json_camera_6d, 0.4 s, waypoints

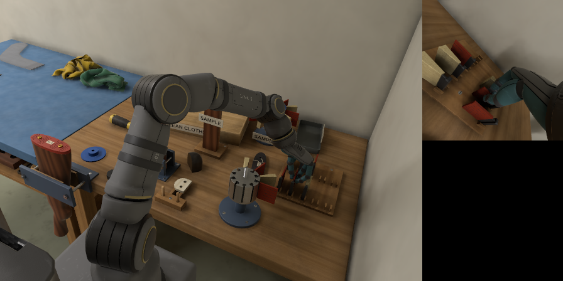R 233 99 891, -6 81 58, 89 30 -33, 1, tips 13 30 105, 18 44 106, 3 45 106. Base. Camera 636, 6 -81 -58
{"arm": {"position": [0.233, 0.099, 0.891], "rotation": [0.443, -0.501, 0.743, 0.894, 0.301, -0.330], "gripper": 0.001, "thumb": [0.013, 0.030, 0.105], "index": [0.018, 0.044, 0.106], "middle": [0.003, 0.045, 0.106]}, "base": [0.000, 0.000, 0.000]}

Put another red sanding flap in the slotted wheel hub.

{"arm": {"position": [0.234, 0.087, 0.882], "rotation": [0.443, -0.501, 0.744, 0.895, 0.302, -0.330], "gripper": 0.001, "thumb": [0.013, 0.037, 0.103], "index": [0.018, 0.040, 0.104], "middle": [0.003, 0.044, 0.105]}, "base": [0.000, 0.000, 0.000]}
